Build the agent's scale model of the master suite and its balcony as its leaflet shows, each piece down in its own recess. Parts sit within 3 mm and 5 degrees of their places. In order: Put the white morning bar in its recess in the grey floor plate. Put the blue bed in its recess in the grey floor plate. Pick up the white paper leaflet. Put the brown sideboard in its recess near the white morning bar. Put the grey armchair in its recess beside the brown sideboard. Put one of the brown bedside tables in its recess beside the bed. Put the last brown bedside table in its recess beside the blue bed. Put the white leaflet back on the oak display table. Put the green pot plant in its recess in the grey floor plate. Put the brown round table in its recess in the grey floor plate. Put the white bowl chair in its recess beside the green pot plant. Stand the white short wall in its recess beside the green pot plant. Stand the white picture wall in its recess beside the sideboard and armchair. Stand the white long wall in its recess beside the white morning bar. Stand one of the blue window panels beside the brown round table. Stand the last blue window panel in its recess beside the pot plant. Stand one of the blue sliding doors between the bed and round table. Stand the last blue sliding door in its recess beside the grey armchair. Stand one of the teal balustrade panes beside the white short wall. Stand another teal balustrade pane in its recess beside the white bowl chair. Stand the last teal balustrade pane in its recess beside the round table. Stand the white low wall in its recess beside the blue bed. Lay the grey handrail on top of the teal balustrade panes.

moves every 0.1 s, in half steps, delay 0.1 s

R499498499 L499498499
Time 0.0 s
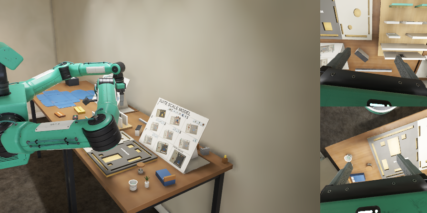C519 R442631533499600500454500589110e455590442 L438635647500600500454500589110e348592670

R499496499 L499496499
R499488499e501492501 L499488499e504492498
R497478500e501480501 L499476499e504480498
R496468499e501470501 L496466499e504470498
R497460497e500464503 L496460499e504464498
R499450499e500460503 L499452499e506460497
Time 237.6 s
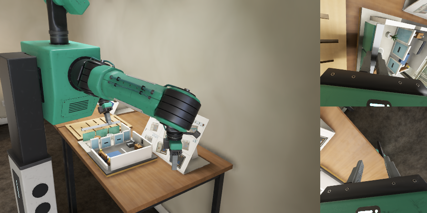C519 R518653498500600500510500400052e511559413 L426667632529587460551450430013e327580670

L497524503
L497518500
L501510493
L505502488
L505500488
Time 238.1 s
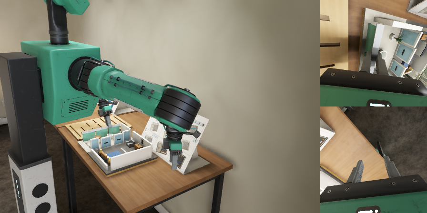C519 R518653498500600500510500400052e511559413 L426672631529587460551450430013e329582670

L504498490
L501494496
L500490497
hold
L499498499
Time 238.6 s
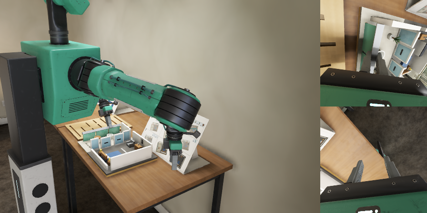C519 R518653498500600500510500400052e511559413 L427671630529587460551451429013e329582670

L499504499510500507500
L499510499522500515500
L498508496528502520500
L498506496528502523500
L497506497528502523500
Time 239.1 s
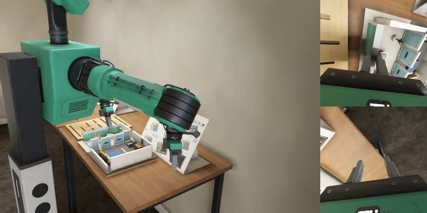C519 R518653498500600500510500400052e511559413 L427673630518595475556469423013e337583672

L496502504529500522500e560500509
L492504506528500520500
L490506507525500517500
L492506506516500512500
hold
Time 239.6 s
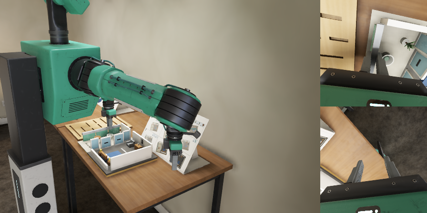C519 R518653498500600500510500400052e511559413 L426673631501600499558499419013e350583674

hold
L497506500500500500513
hold
hold
hold
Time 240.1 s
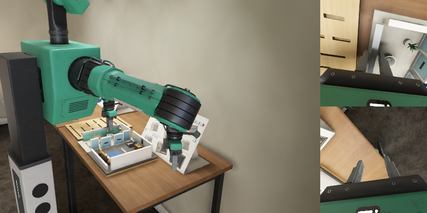C519 R518653498500600500510500400052e511559413 L426674632500600501559501419026e351584674

L496494499
L496476499
L497454500
L499432501
L499418499500500500540
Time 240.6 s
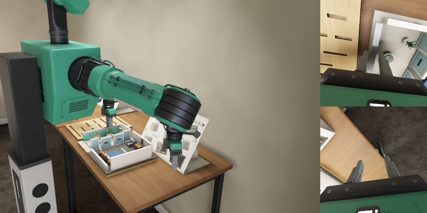C519 R518653498500600500510500400052e511559413 L426667631500600501559500419026e348579674

L499414499499500501540
L499416499499500501531
L499430499
L497446500
L497470500
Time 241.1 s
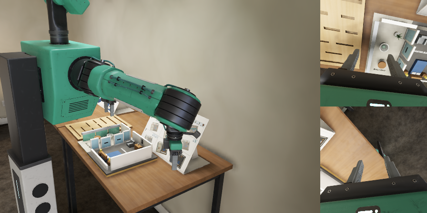C519 R518653498500600500510500400052e511559413 L426645631500600500559500419069e346571676

hold
hold
hold
hold
hold
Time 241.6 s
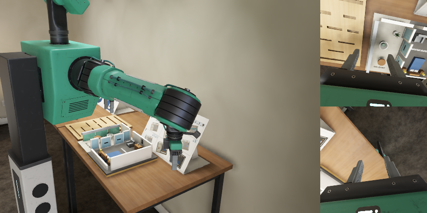C519 R518653498500600500510500400052e511559413 L426643631499600500559500419069e346570676

hold
hold
hold
hold
hold
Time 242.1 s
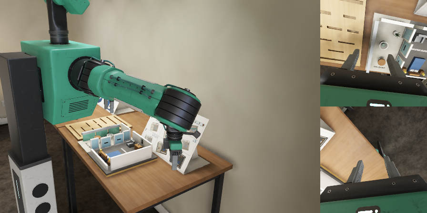C519 R518653498500600500510500400052e511559413 L426643631499600500559500419069e346570676

done
